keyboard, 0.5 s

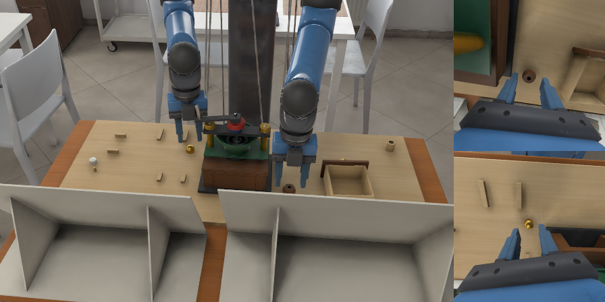R -100 722 963, 0 100 -1, 99 0 14, 39. L 145 724 793, 0 100 0, 100 0 -9, 47. Base. Camera 787, 0 63 78, 100 0 0

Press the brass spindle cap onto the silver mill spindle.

R> f12 w1 q2
